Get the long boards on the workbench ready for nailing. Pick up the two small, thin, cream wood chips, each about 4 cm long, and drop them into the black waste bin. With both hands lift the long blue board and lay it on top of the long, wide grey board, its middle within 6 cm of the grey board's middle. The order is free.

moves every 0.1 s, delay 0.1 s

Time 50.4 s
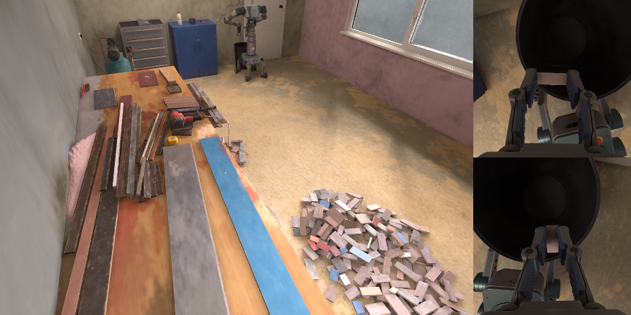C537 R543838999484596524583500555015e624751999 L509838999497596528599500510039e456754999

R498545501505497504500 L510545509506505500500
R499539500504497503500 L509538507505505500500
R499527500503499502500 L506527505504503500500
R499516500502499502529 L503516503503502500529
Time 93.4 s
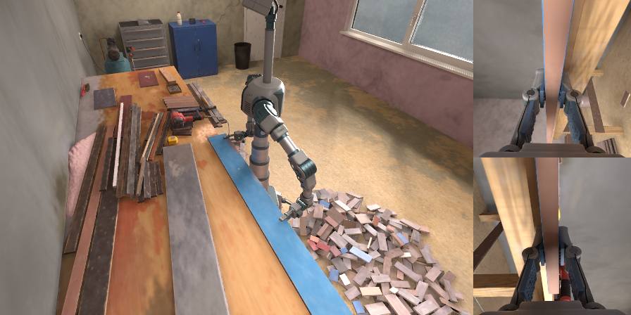C537 R476800702408500462500400500014e527728758 L563800499424500435500600500014e587724520

R500494500 L499493500
R499488500 L499487500
R498483499 L498481499
R496478498 L495475498
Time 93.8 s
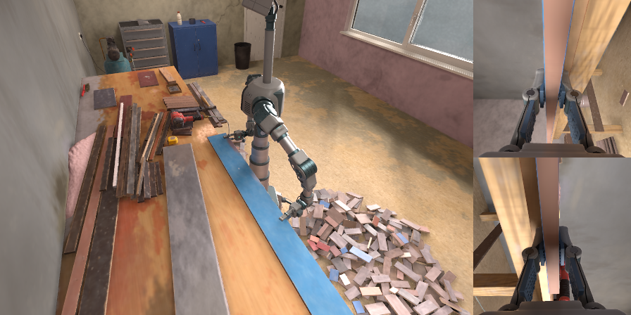C537 R476798702407501462499400500014e527726759 L562799499424502435502600501014e587722518

R493475498 L492470498
R490476498 L488465497
R488479498 L488468498
R490485499 L490477499
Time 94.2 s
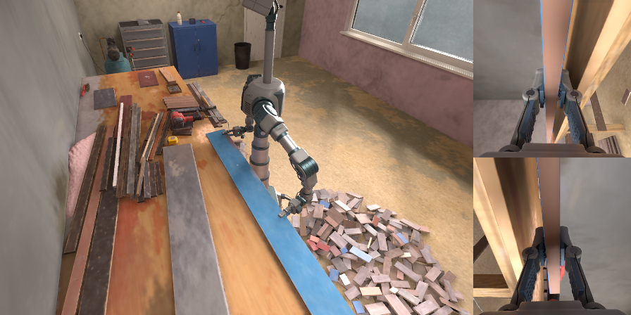C537 R473788700407502462498400499014e526719764 L559789497425503434503600501014e584712510

R494491499499499503500 L494485500
R498495500 L497489500
R499498501499499503500
hold
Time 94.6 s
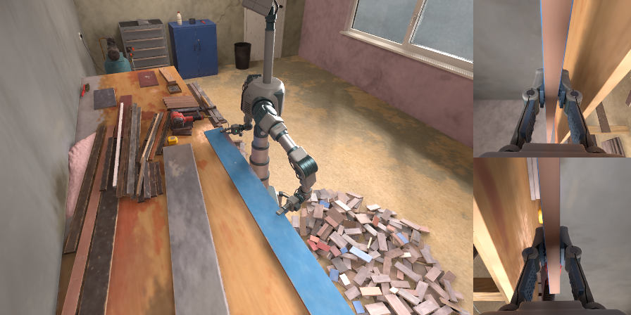C537 R470783699407502462498400500014e525716765 L556784496425503434503600501014e582709506

R499500502499499504500
hold
R500499502
hold
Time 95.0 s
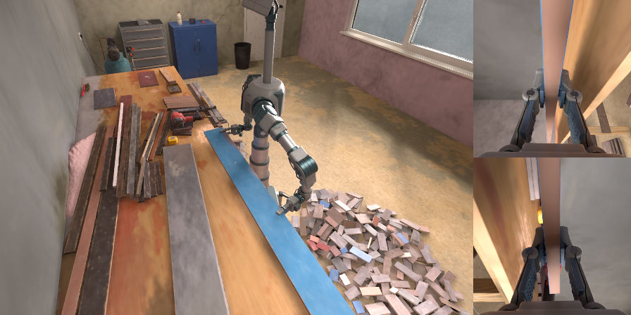C537 R470783699407501462499400500014e525717765 L557784496425502434502600501014e582709506

R500499502499498504500
R498499500 L497493500
R494499498500499503500 L491493497499502502500
R489498494 L482493492
